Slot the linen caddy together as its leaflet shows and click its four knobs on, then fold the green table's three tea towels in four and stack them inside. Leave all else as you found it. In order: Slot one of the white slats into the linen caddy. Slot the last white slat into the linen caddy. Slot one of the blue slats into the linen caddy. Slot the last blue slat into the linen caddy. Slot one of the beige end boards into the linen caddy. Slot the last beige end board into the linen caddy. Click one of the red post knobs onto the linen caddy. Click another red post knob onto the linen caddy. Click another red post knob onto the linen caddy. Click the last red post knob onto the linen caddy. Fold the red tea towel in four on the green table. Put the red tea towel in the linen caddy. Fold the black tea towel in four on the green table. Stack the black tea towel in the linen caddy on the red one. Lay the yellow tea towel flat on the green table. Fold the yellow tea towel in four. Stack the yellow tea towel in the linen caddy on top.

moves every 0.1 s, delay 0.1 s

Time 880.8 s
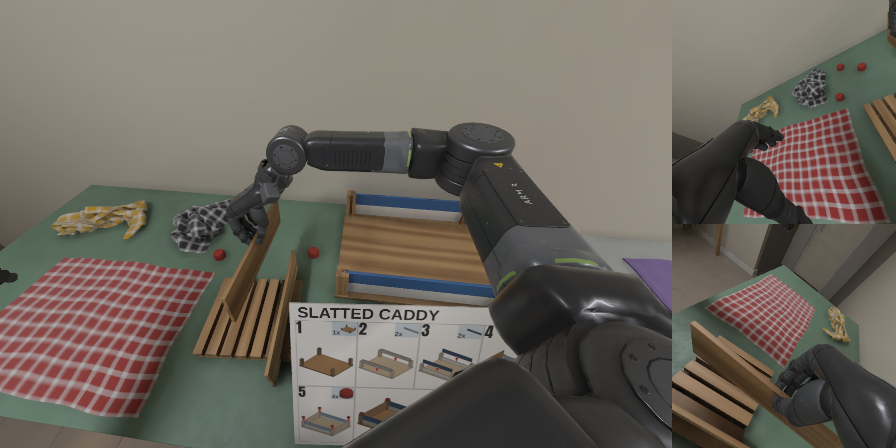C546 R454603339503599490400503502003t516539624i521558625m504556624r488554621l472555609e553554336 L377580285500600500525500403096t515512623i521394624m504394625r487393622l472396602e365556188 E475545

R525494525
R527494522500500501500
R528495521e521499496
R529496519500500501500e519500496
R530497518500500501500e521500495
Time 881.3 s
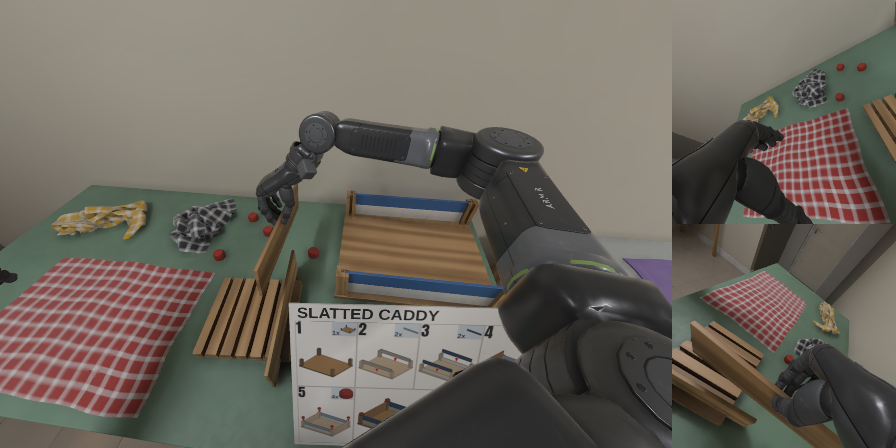C546 R465601351501599489400501502003t516539624i521558625m504556624r488554621l472555609e563555334 L377580285500600500525500403096t515512623i521394624m504394625r487393622l472396602e364556188 E475545

R532498515
R534498514
R534498511
R534499510
R534499509
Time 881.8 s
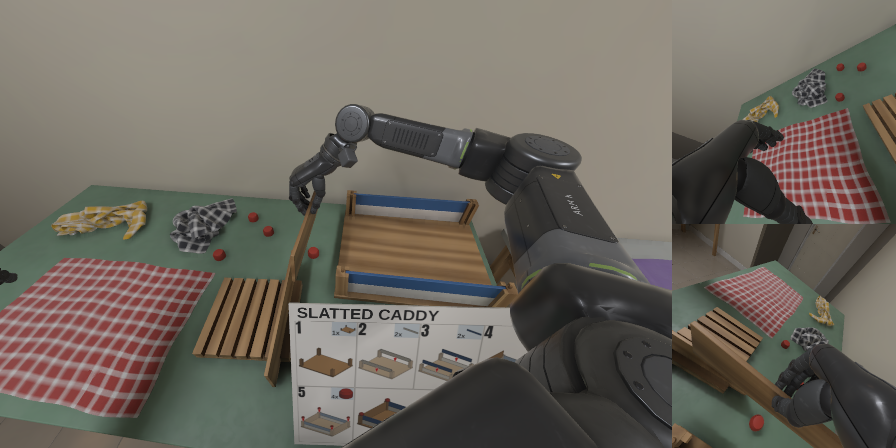C546 R483600359500599490400500502003t516539624i521558625m504556624r488554621l472555609e575556331 L377580285500600500525500403096t515512623i521394624m504394625r487393622l472396602e364556188 E475545

R535499509500500500500t500515494i499488495m500495497r500499500
R534499507
R534499506e521498489
R535499505e521498488
R535498505e520498488
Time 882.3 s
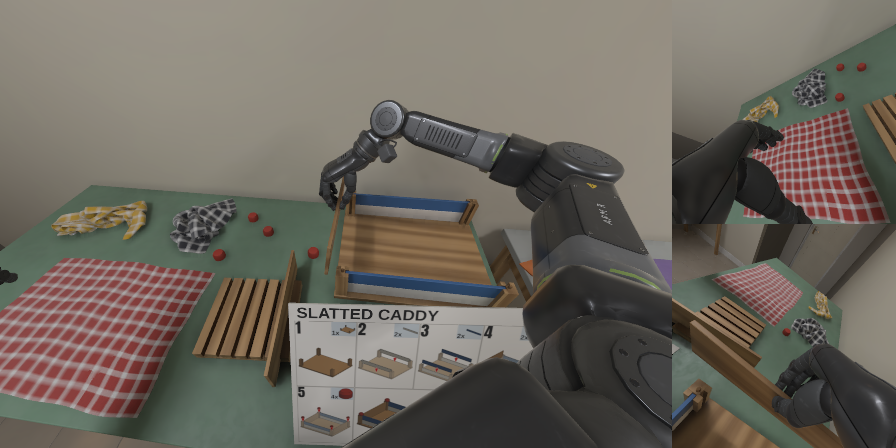C546 R501601364500599490400500502003t515538624i521557625m504556624r488554621l472555609e586557325 L377580285500600500525500403096t515512623i521394624m504394625r487393622l472396602e364556188 E475545

R535499504
R534499504
R535498503
R535499502
R535499502
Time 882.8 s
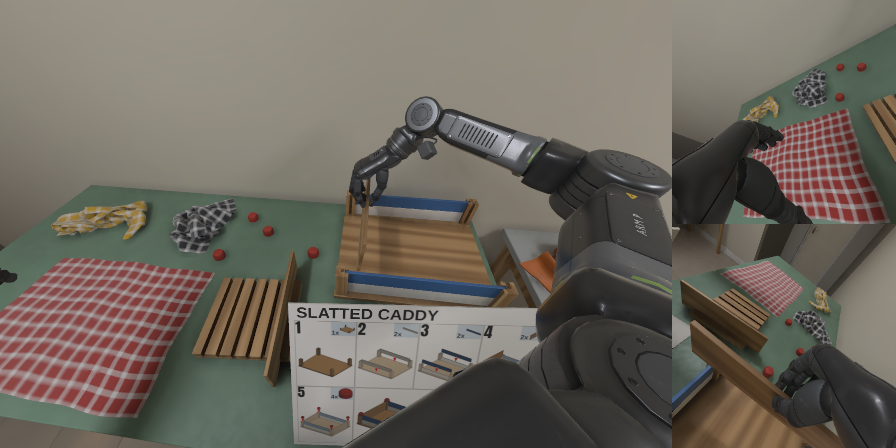C546 R518600366500599490400500502003t515538624i520557625m504556624r488554621l472555609e596557319 L377580285500600500525500403096t515512623i521394624m504394625r487393622l472396602e364556188 E475545

R534499501
R535499500
R535499499
R534498499
R534499499
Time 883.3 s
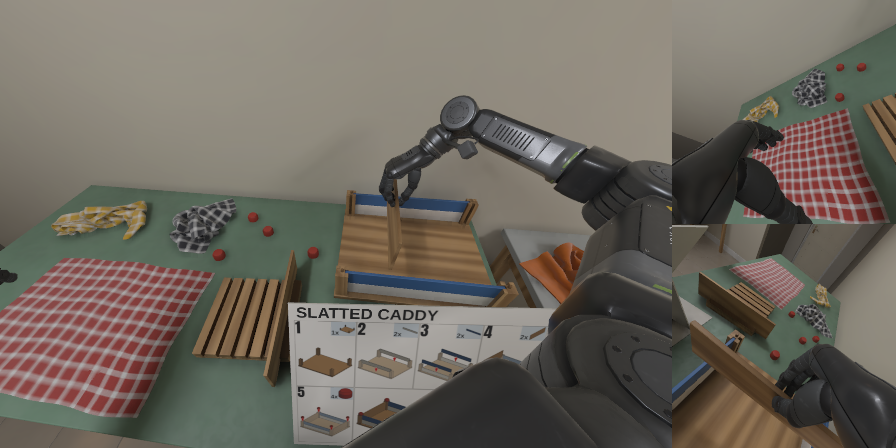C546 R538600366499599490400500502003t515538624i520557625m504556624r488554621l472555609e604557311 L377580285500600500525500403096t515512623i521394624m504394625r487393622l472396602e364556188 E475545

R534500499
R535500499
R534500499
R534500498500499500500
R534500498
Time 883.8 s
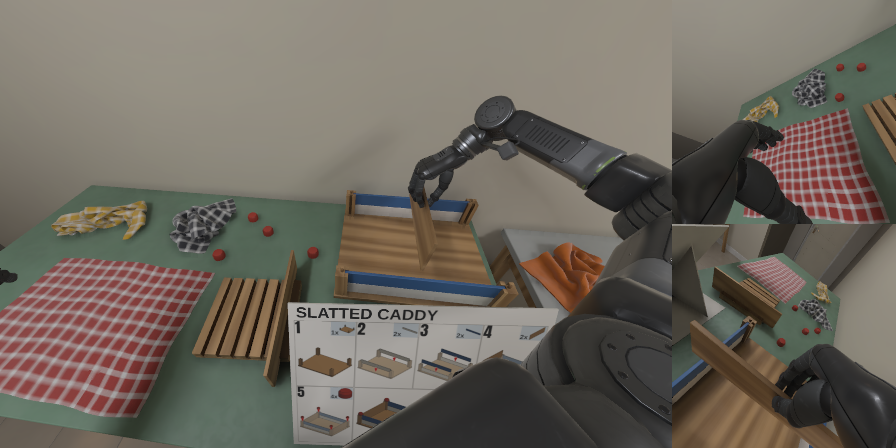C546 R556601366499599490400500502003t515538624i520557625m504556624r488554621l472555609e610557304 L377580285500600500525500403096t515512623i521394624m504394625r487393622l472396602e364556188 E475545

R534501498
R534501498
R534501498
R534501498
R533502497
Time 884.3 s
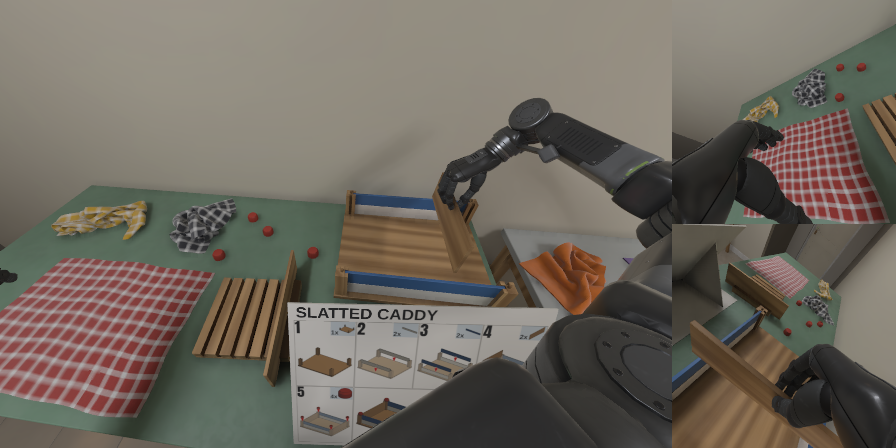C546 R573602365499599490400499501003t515538624i520557625m504556624r488554621l472555609e614556299 L377580285500600500525500403096t515512623i521394624m504394625r487393622l472396602e364556188 E475545

R534502497500500500500
R534501497
R533501497
R533502497
R530502497
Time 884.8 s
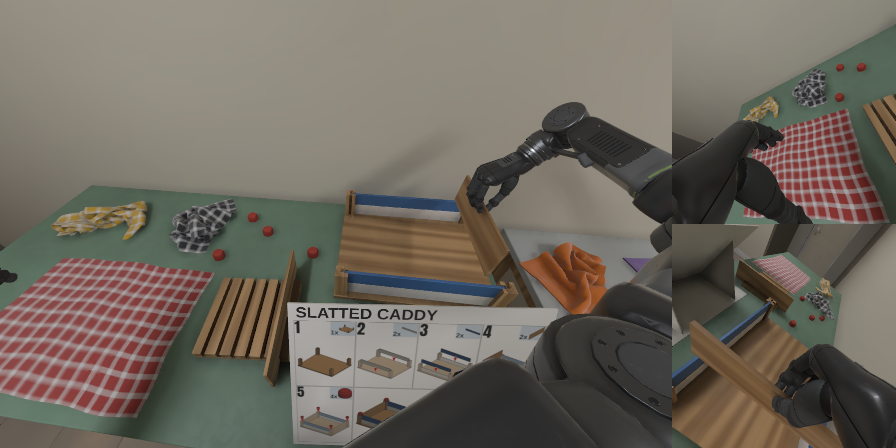C546 R593604363499599490400499501003t515538624i520557625m504556624r488554621l472555609e616556296 L377580285500600500525500403096t515512623i521394624m504394625r487393622l472396602e364556188 E475545

R527501497500499500500
R521500497
R514500498
R507499499
R501499499
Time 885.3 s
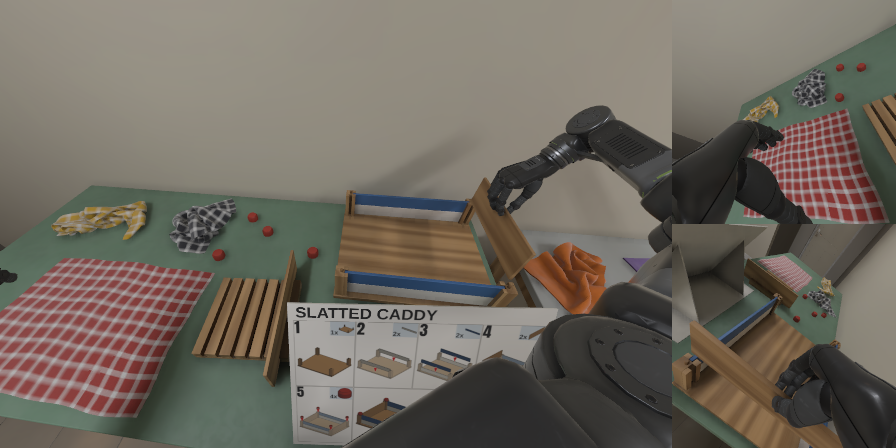C546 R604605362498599490400498500003t515538624i520557625m504556624r488554621l472555609e615556296 L377580285500600500525500403096t515512623i521394624m504394625r487393622l472396602e364556188 E475545

hold
hold
hold
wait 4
R498498500
R497498500t499515495m501496498
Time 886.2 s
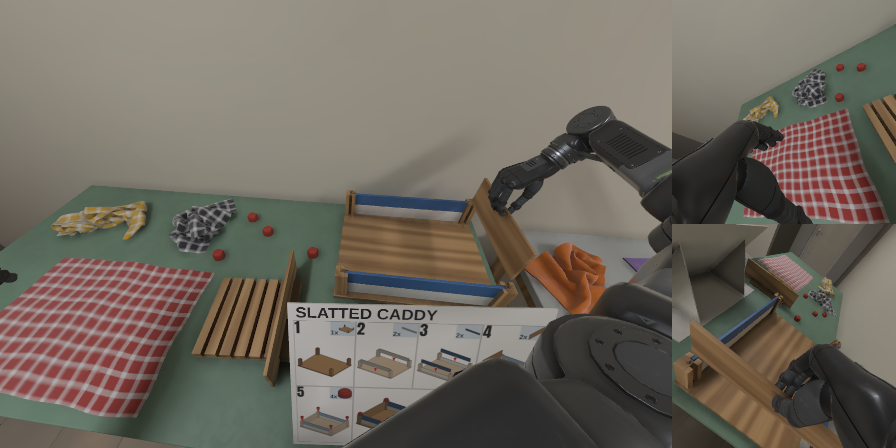C546 R605605362499599490400499500003t515538624i520557625m504556624r488554621l472555609e615556296 L377580285500600500525500403096t515512623i521394624m504394625r487393622l472396602e364556188 E475545

hold
hold
hold
hold
R500499500500500499500
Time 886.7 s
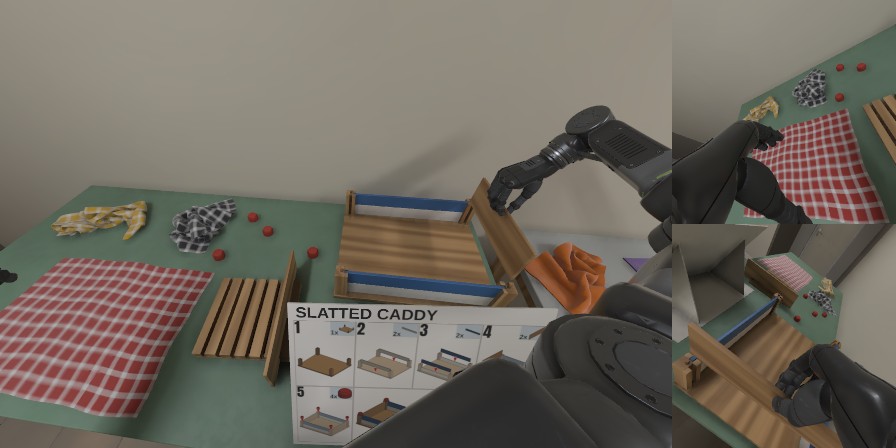C546 R604605362499599490400499500003t515538624i520557625m505556624r488554621l472555609e615556296 L377580285500600500525500403096t515512623i521394624m504394625r487393622l472396602e364556189 E475545

R500500500
R499500500501501499500
R499500500501501498500
R500500499501500498500
R500500500502500498500
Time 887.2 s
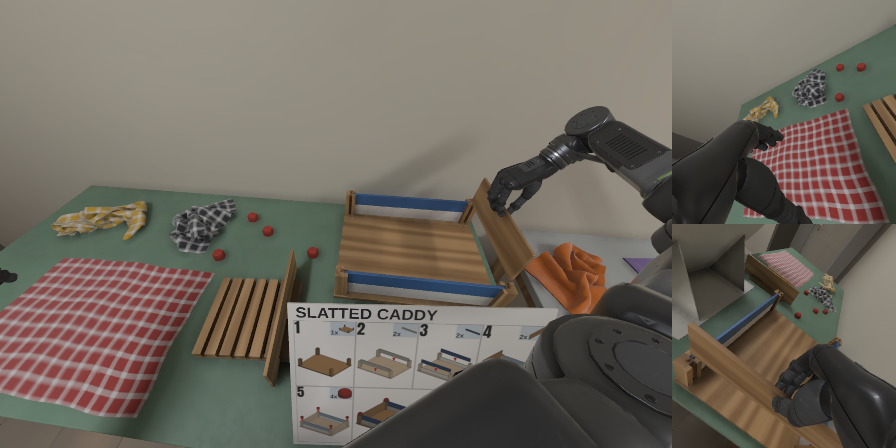C546 R605606362501600490400501501003t515538624i520557625m505556624r488554621l472555609e616556295 L377580285500600500525500403096t515512623i521394624m504394625r487393622l472396602e364556189 E475545

R500500500
R499500500501501498500
R499500500501500498500
R500500500501500498500
R500500500501500498500
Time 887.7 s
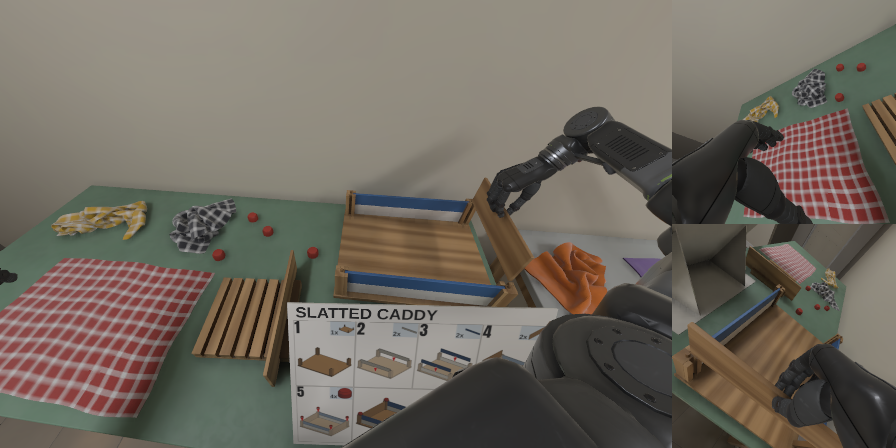C546 R605607362504600493400504501003t515538624i520557625m505556624r488554621l472555609e616555294 L377580285500600500525500403096t515512623i521394624m504394625r487393622l472396602e364556189 E475545

R500500500501501498500
R500500500501501498500
R500501500t501516494
R499503500
R499503500
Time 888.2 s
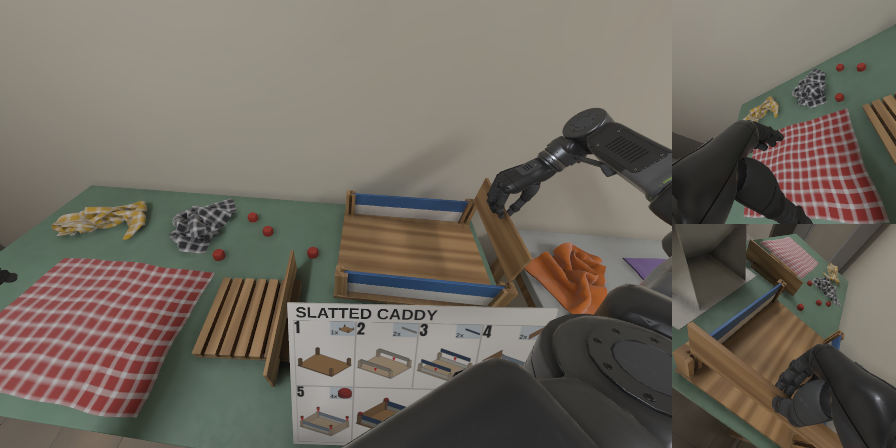C546 R606608362507600494400507503003t515538624i520557625m505556624r488554621l472555609e617555293 L377580285500600500525500403096t515512623i521394624m504394625r487393622l472396602e364556189 E475545

R499503500
hold
R499501500
hold
hold
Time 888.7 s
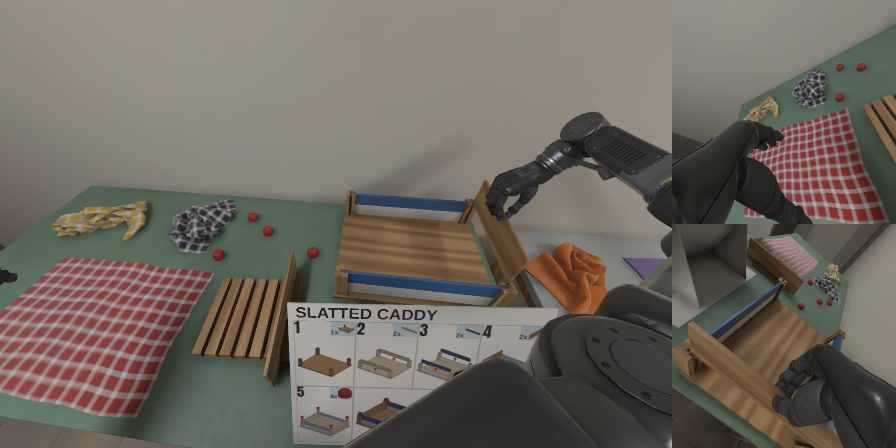C546 R606609363507600494400507503003t515538624i520557625m505556624r488554621l472555609e617555294 L377580285500600500525500403096t515512623i521394624m504394625r487393622l472396602e364556188 E475545

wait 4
R498498500
R498499500
R498499500501499500500
R498500500
R499500500
R499501499
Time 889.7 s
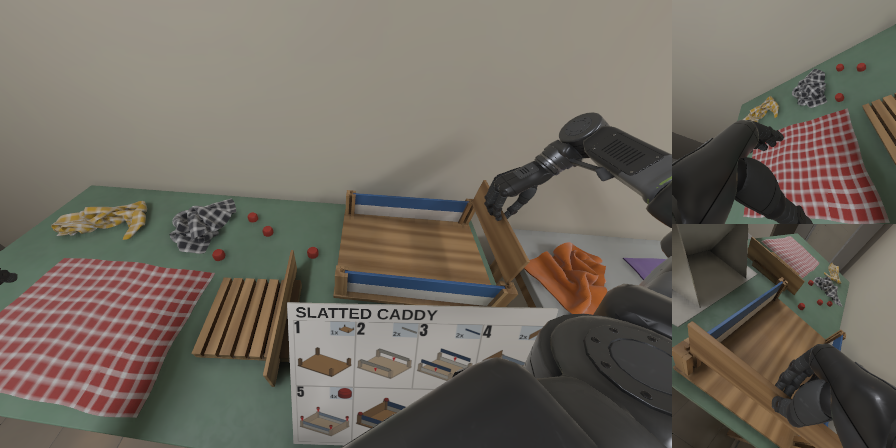C546 R605610363507600495400507502003t515538624i520557625m505556624r488554621l472555609e617555294 L377580285500600500525500403096t515512623i521394624m504394625r487393622l472396602e364556188 E475545

R499501499
hold
R499500500
R499501500
R499501500
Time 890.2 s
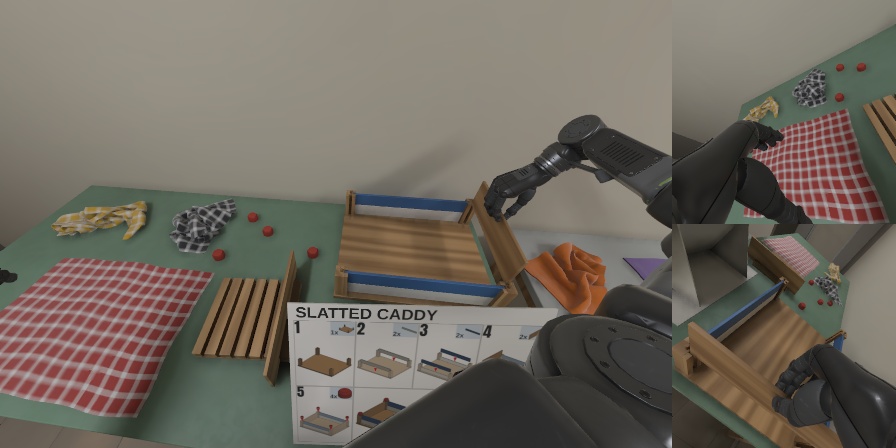C546 R605611363507600495400507502003t515538624i520557625m505556624r488554621l472555609e617555294 L377580285500600500525500403096t515512623i521394624m504394625r487393622l472396602e364556189 E475545

R499501500
R499501500
R499501499
R499501499
hold
